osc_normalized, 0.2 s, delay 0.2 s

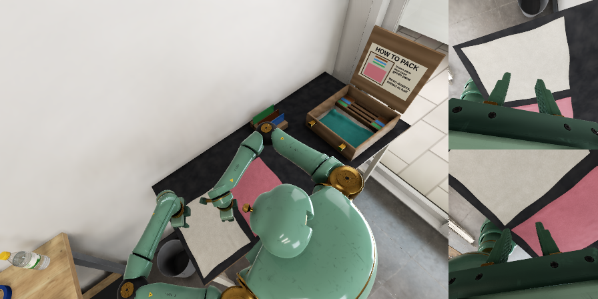R 347 49 187, 1 0 -100, 78 -62 1, 44. L 468 200 187, -1 0 -100, 78 -63 -1, 44. Base. Camera -9 160 1203, 50 -26 -83, -68 -71 -19

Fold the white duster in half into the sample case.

[0.129, 0.005, -0.069, -0.009, 0.002, 0.212, 0.21, -0.013, 0.081, -0.071, 0.012, 0.005, 0.213, 0.20, 0.000, 0.000, 0.000]
